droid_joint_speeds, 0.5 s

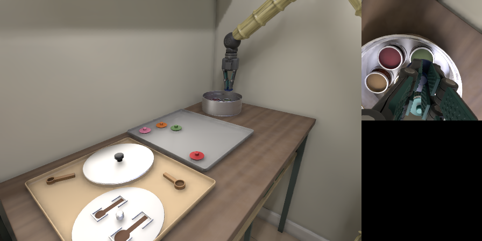R joints 149 22 -22 91 -8 -53 70, 709 -602 127, 0 0 -100, -100 9 0, 11. Torso joints 479. Base. Camera 547 554 408, 34 -85 -40, -93 -36 -1

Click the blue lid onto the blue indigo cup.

[-0.03, 0.01, 0.00, -0.02, 0.01, 0.01, 0.01, 1.00, 0.000, 0.000, 0.000, 0.000]
